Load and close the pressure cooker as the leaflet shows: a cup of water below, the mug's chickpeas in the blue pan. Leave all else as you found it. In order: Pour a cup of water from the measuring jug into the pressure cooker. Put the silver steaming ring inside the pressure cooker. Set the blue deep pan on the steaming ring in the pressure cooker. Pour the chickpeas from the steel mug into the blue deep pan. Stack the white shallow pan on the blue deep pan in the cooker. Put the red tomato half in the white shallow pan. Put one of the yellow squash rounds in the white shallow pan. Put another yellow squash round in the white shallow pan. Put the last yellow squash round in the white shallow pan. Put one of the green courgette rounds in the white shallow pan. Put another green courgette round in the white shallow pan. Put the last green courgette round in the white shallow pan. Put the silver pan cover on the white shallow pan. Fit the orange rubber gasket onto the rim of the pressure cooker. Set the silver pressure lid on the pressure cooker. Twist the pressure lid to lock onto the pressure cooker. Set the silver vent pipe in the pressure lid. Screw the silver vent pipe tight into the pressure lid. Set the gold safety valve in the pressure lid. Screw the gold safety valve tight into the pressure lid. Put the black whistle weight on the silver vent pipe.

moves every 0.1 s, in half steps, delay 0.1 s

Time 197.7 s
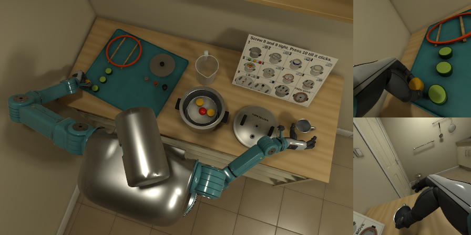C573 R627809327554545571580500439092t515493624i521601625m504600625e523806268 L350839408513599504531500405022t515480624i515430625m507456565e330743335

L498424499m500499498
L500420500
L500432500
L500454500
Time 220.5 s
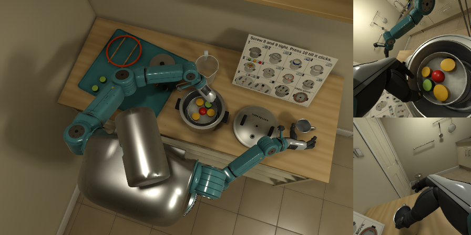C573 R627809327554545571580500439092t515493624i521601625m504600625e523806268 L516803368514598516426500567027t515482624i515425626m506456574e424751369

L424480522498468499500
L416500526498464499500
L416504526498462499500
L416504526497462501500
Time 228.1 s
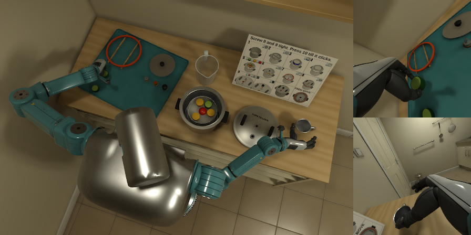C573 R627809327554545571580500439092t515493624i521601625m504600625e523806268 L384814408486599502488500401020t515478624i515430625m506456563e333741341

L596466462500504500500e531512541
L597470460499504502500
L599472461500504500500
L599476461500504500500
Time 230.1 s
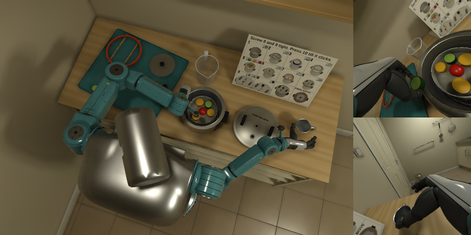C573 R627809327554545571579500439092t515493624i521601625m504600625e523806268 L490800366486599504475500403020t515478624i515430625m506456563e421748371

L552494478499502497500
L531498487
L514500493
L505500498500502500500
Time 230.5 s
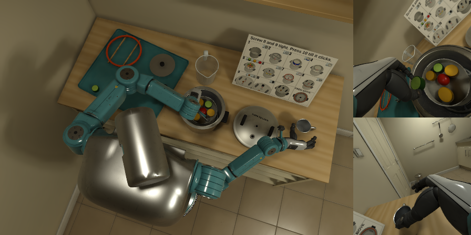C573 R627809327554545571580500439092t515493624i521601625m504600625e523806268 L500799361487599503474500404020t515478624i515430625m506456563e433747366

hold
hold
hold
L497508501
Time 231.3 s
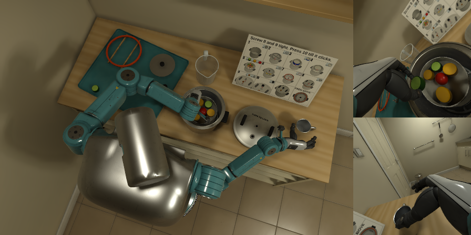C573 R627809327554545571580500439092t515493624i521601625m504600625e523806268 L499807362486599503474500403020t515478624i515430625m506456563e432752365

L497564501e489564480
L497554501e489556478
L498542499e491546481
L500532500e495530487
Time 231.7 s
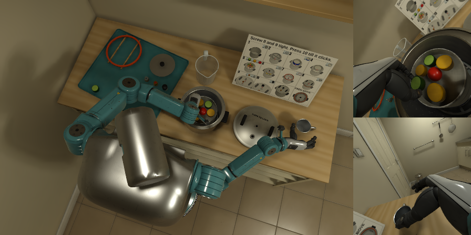C573 R627809327554545571580500439092t515493624i521601625m504600625e523806268 L499817362486599503474500403020t515478624i515430625m506456563e430762362

L500524500
hold
hold
L500500500
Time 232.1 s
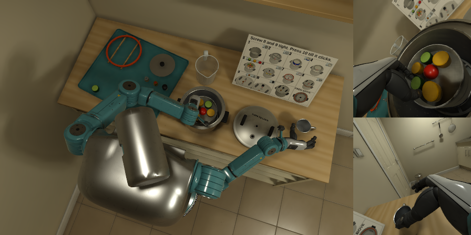C573 R627809327554545571580500439092t515493624i521601625m504600625e523806268 L499821362486599503474500403020t515478624i515430625m506456563e429766360

hold
Lt501492499i501507499m500499500
Lt500497500i500503500
Lt500501500i500499500m500501500
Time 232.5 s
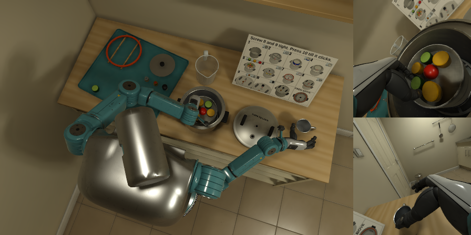C573 R627809327554545571580500439092t515493624i521601625m504600625e523806268 L499821362487599504474500404020t515478624i515430625m506456563e429766360

Lt500502500m500501500
Lt500502500i500498500
Lt500502500i500498500
hold
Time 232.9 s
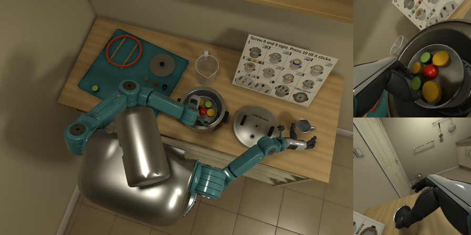C573 R627809327554545571580500439092t515493624i521601625m504600625e523806268 L499821362487599504474500404024t515481624i515427625m506456563e429766360

Lm500500501
Li500498500m500500505
Lm500501507
Lm500501507
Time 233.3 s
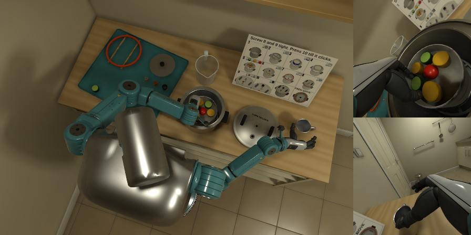C573 R627809327554545571580500439092t515493624i521601625m504600625e523806268 L499821362487599504474500404025t515481624i515426625m506457566e429766360

Lm500500506
Lm500499504
L500498500m500499503
L500488500
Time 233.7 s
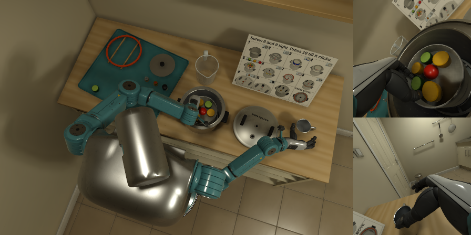C573 R627809327554545571580500439092t515493624i521601625m504600625e523806268 L499821362487599504474500404026t515481624i515425625m506457573e429766360

L500474500
L500450500
L497430501
L482418506501498498500e490462524
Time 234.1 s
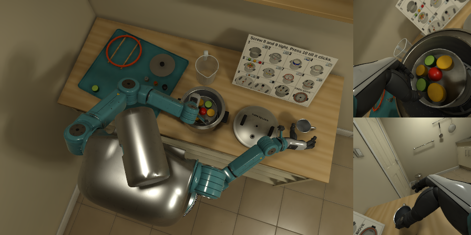C573 R627809327554545571580500439092t515493624i521601625m504600625e523806268 L499814362487599504474500404026t515481624i515425625m506457574e430764361

L460422512501494498500e473444539
L429450520500490496500e445436549
L404484527500488494500e418442551
L392502531499486493500e401462541
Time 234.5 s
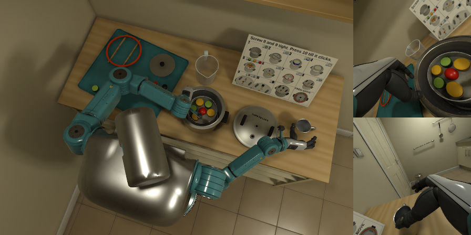C573 R627809327554545571580500439092t515493624i521601625m504600625e523806268 L485801366490599504479502402026t515481624i515425625m506457574e419751371

L390506530499486493500e394466532
L391506533499486493500e390474519
L392504535500488494500e384484508
L393504538500488494500e380492498
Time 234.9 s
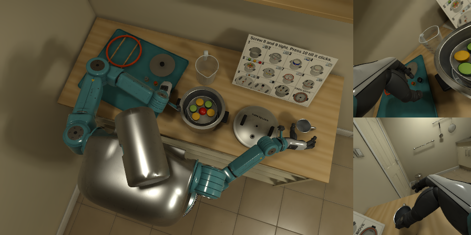C573 R627809327554545571580500439092t515493624i521601625m504600625e523806268 L465802372495600503488502401026t515481624i515425625m506457574e401746376

L394504541500486494500e380490487
L395504543500486494500e375486477
L398502547499488493500e377488462
L398500549499488493500e380494450
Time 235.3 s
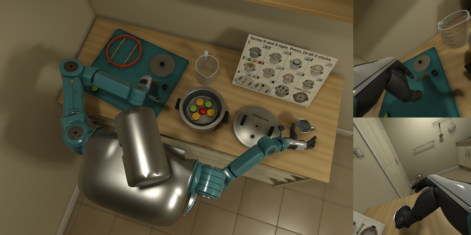C573 R627809327554545571580500439092t515493624i521601625m504600625e523806268 L443802381501600503498503400026t515481624i515425625m506457574e375744373

L398502549501486492500e387488443
L397508546501486492500
L395512543500488494500
L394518536500488494500
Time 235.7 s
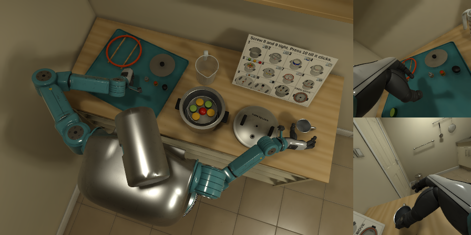C573 R627809327554545571580500439092t515493624i521601625m504600625e523806268 L419804392507600503508502400026t515481624i515425625m506457574e346741357

L394524532501486492500
L394530525501486492500
L396534522500488494500
L396538515500488494500
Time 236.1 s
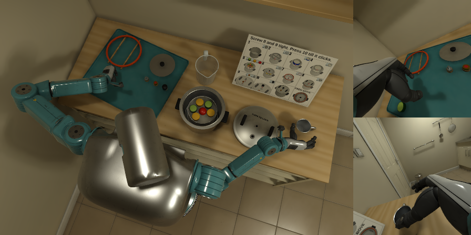C573 R627809327554545571580500439092t515493624i521601625m504600625e523806268 L397810398512599504518502402026t515481624i515425625m506457574e333738342

L396542511500488494500
L397544507501488492500
L400546506501488492500
L410542504500488494500
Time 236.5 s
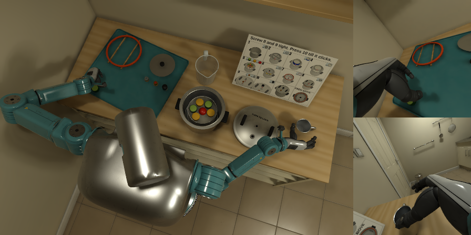C573 R627809327554545571580500439092t515493624i521601625m504600625e523806268 L378818400516598506525501403026t515481624i515425625m506457574e328736332

L423538503500490496500
L445526503500494496500
L467516501501496498500
L485506500
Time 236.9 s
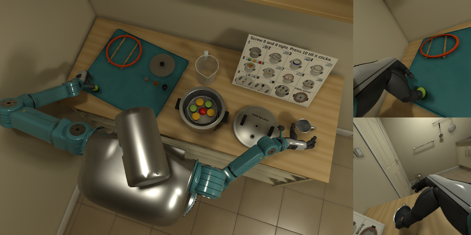C573 R627809327554545571580500439092t515493624i521601625m504600625e523806268 L364824400520598506531500405026t515481624i515425625m506457574e326734328

hold
hold
L500500500
hold
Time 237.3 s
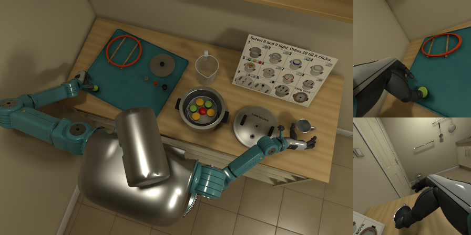C573 R627809327554545571580500439092t515493624i521601625m504600625e523806268 L362825400519598507532500405026t515481624i515425625m506457574e325734327

hold
L500510500t500506500i500494500
L500522500
L502538501498500499500
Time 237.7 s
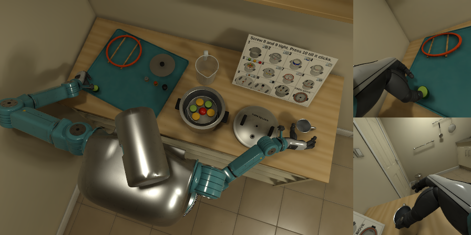C573 R627809327554545571580500439092t515493624i521601625m504600625e523806268 L362826400519598507532500405030t515484624i515422625m506457574e326734328

L501550503
L499556502
L500554500
L503540499
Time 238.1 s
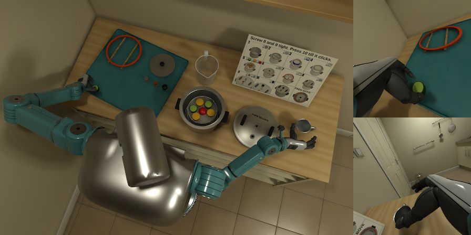C573 R627809327554545571580500439092t515493624i521601625m504600625e523806268 L362837400520598506531500405035t515487624i515419625m506457574e328738333

L501526498
L500514500
hold
hold
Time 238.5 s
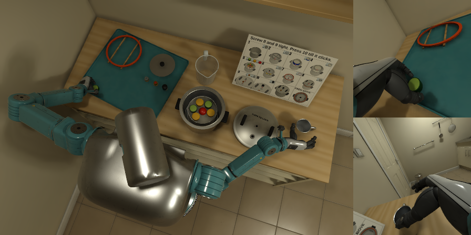C573 R627809327554545571580500439092t515493624i521601625m504600625e523806268 L363842400520598506531500405035t515487624i515419625m506457574e330742336

hold
Lt500494500i500505500
hold
Lt500494500i500505500
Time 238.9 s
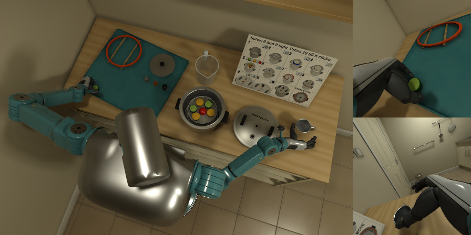C573 R627809327554545571580500439092t515493624i521601625m504600625e523806268 L363842400520598506531500405029t515483624i515423625m506457574e330742336

Lt500496500i500505500
Lt500496500i500505500
Li500505500
Lt500496500i500505500
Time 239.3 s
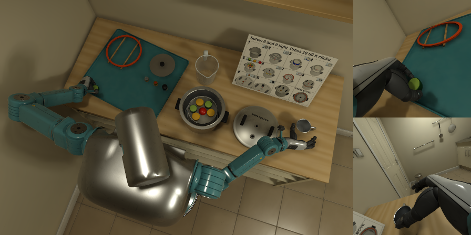C573 R627809327554545571580500439092t515493624i521601625m504600625e523806268 L363842400520598506531500405023t515480624i515427625m506457574e330742336

Lt500498500i500503500
Lt501494499i501506499m500500498
Lt500491498i501509498m500500497
Lm500500497
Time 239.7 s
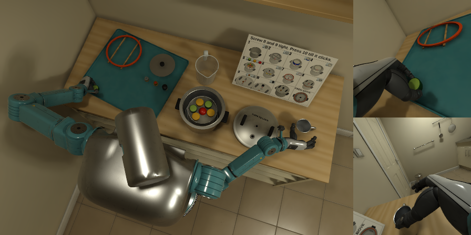C573 R627809327554545571580500439092t515493624i521601625m504600625e523806268 L363842400520598506531500405021t515479624i515429626m507456573e330742336

Lt500490498i501510498m500500497
Lt501490498i501510498m500500497
Lm500500497
Li501511498m500500497
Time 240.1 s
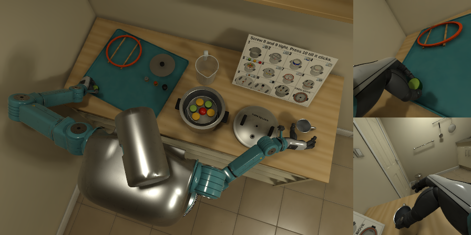C573 R627809327554545571580500439092t515493624i521601625m504600625e523806268 L363842400520598506531500405020t515477624i515429625m507456569e330742336

Lm500500497
L500494500t501490498m500500497
L500482500
L500462500m500499497
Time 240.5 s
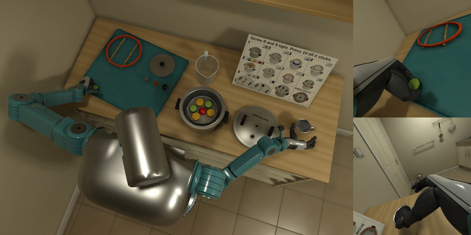C573 R627809327554545571580500439092t515493624i521601625m504600625e523806268 L363841400520598506531500405020t515477624i515430625m507456565e330741336

L500438500
L509418499500504500500
L522406498500508500500
L545408497500514500500
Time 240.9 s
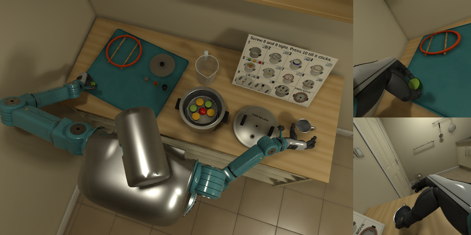C573 R627809327554545571580500439092t515493624i521601625m504600625e523806268 L365824400520598506529500404020t515477624i515430625m507455563e326734328

L567420495500520500500
L587436495500526500500
L596446494498528499500
L598450493499530497500
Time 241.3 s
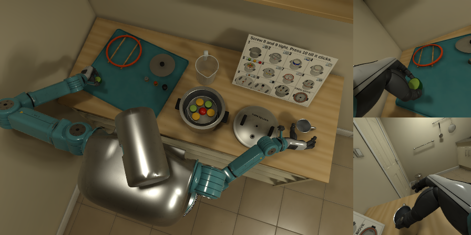C573 R627809327554545571580500439092t515493624i521601625m504600625e523806268 L379811399520598503515500401020t515477624i515430625m507455563e325732326

L599452491501530498500
L600454487500530500500
L601458486500530500500e522510550
L603464482500530500500e527504555
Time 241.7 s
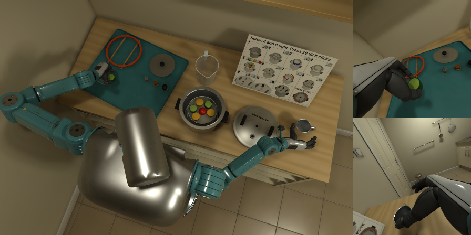C573 R627809327554545571580500439092t515493624i521601625m504600625e523806268 L400801396520598498493500400020t515477624i515430625m507455563e328734333

L603466476501530498500
L604474469499530497500
L603478467498532499500
L602484462500532500500
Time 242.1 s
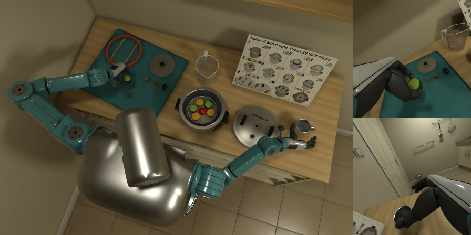C573 R627809327554545571580500439092t515493624i521601625m504600625e523806268 L422795391520598494471500404020t515477624i515430625m507455563e335736345

L602490458501530498500
L602494453501530498500e567506562
L600498453500530500500
L600500453500530500500
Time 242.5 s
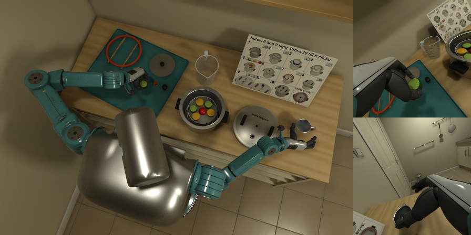C573 R627809327554545571579500439092t515493624i521601625m504600625e523806268 L443792382518598490450500413020t515477624i515430625m507455563e347738358

L600504453500530500500
L598504452500532500500e587510547
L601504451499532497500e593506541
L601506451499532497500
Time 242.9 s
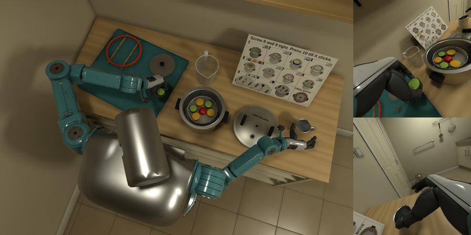C573 R627809327554545571579500439092t515493624i521601625m504600625e523806268 L464793371515598486432500427020t515477624i515430625m507455563e365740370

L600508453500532500500
L599508454500532500500
L601510455501532498500e601504512
L602512453501532498500
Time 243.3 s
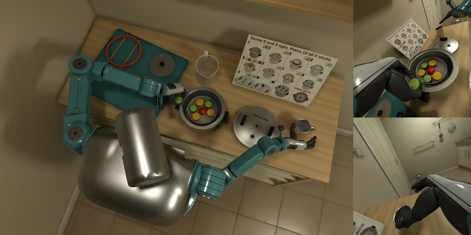C573 R627809327554545571579500439092t515493624i521601625m504600625e523806268 L485795361511598482417499445020t515477624i515430625m507455563e386742376

L602512453501534498500
L594512457500532500500
L584510464501528498500
L565506473501520498500
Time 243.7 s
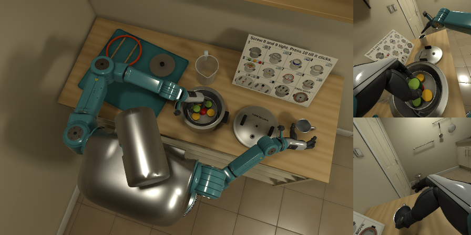C573 R627809327554545571579500439092t515493624i521601625m504600625e523806268 L506798351507598480406499466020t515477624i515430625m507455563e408743375

L543504481501514498500
L522502489
L508502497498502499500e509494499
Le504492502
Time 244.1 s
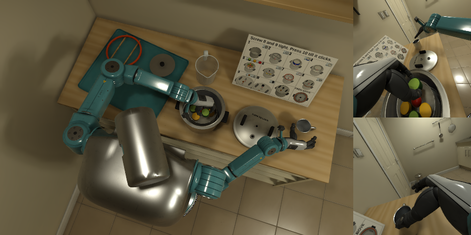C573 R627809327554545571580500439092t515493624i521601625m504600625e523806268 L514799348506598480403500475020t515477624i515430625m507455563e418744373

L500498500500500500500
hold
L500500500
hold
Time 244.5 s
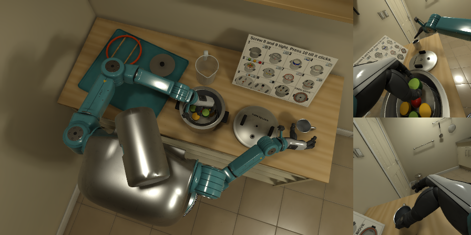C573 R627809327554545571580500439092t515493624i521601625m504600625e523806268 L514798348506598480403500475020t515477624i515430625m507455563e418743373

hold
hold
L498510499
L498522499
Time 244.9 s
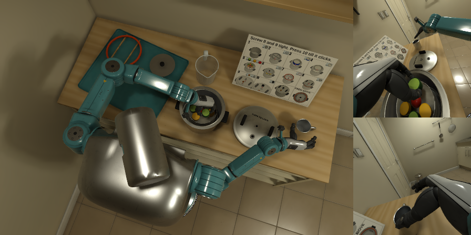C573 R627809327554545571580500439092t515493624i521601625m504600625e523806268 L514799348506598480403500475020t515477624i515430625m507455563e418743373

L500542500
L500556500
L499566497
L501566498502500501500
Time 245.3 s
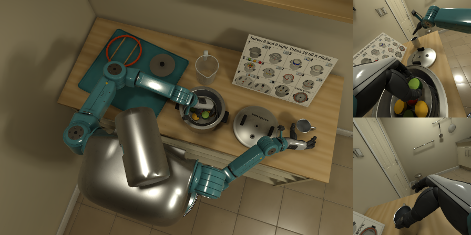C573 R627809327554545571580500439092t515493624i521601625m504600625e523806268 L514810347505598479403500475020t515477624i515430625m507455563e418750372

L501556498
L500542500
L500532500
L500524500
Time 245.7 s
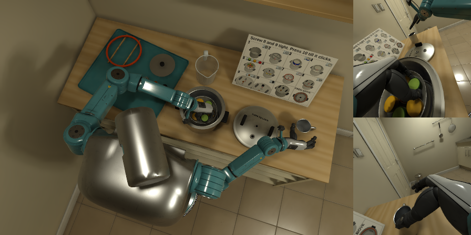C573 R627809327554545571580500439092t515493624i521601625m504600625e523806268 L514819347505598480403500475020t515477624i515430625m507455563e419755370

L500512500
L500504500
hold
hold
